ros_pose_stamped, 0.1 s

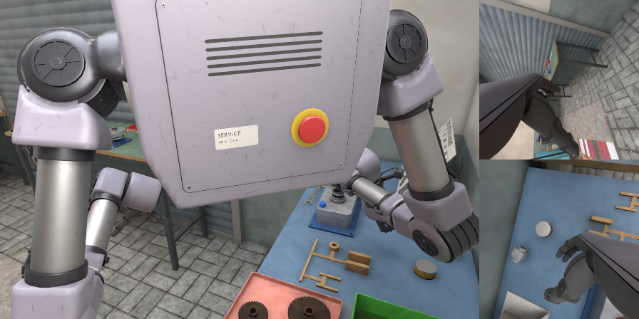R 269 -508 136, 26 -82 -52, -46 37 -81, 65, tips 15 7 124, 24 87 125, 5 87 125, -11 40 66, -27 38 59. L 344 282 230, 24 63 -74, -96 26 -8, 96, tips 15 12 123, 26 -105 124, 5 -106 125, -16 -106 122, -40 -102 103. Base. Camera -411 96 707, 89 -17 -42, -21 -98 -6
right_pose: {position: {x: 0.2689, y: -0.5083, z: 0.1359}, orientation: {x: 0.273, y: -0.827, z: 0.490, w: 0.006}}
right_gripper: {position: 0.0651}
right_thumb: {thumb_x: 0.0148, thumb_y: 0.0069, thumb_z: 0.1242}
right_index: {index_x: 0.0241, index_y: 0.0870, index_z: 0.1255}
right_middle: {middle_x: 0.0050, middle_y: 0.0870, middle_z: 0.1252}
right_ring: {ring_x: -0.0113, ring_y: 0.0399, ring_z: 0.0659}
right_little: {little_x: -0.0271, little_y: 0.0380, little_z: 0.0592}
left_pose: {position: {x: 0.3443, y: 0.2817, z: 0.2304}, orientation: {x: -0.578, y: 0.731, z: 0.187, w: 0.310}}
left_gripper: {position: 0.0960}
left_thumb: {thumb_x: 0.0150, thumb_y: 0.0120, thumb_z: 0.1231}
left_index: {index_x: 0.0259, index_y: -0.1054, index_z: 0.1244}
left_middle: {middle_x: 0.0050, middle_y: -0.1062, middle_z: 0.1253}
left_ring: {ring_x: -0.0161, ring_y: -0.1063, ring_z: 0.1217}
left_little: {little_x: -0.0397, little_y: -0.1020, little_z: 0.1032}
base: {forward: 0.0000, left: 0.0000, turn_left: 0.000}

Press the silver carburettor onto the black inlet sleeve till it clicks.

right_pose: {position: {x: 0.2594, y: -0.5268, z: 0.1283}, orientation: {x: 0.338, y: -0.790, z: 0.511, w: 0.034}}
right_thumb: {thumb_x: 0.0149, thumb_y: 0.0068, thumb_z: 0.1242}
right_index: {index_x: 0.0246, index_y: 0.0877, index_z: 0.1255}
right_middle: {middle_x: 0.0050, middle_y: 0.0872, middle_z: 0.1253}
right_ring: {ring_x: -0.0115, ring_y: 0.0399, ring_z: 0.0656}
right_little: {little_x: -0.0273, little_y: 0.0380, little_z: 0.0591}
left_pose: {position: {x: 0.3443, y: 0.2815, z: 0.2304}, orientation: {x: -0.578, y: 0.731, z: 0.187, w: 0.310}}
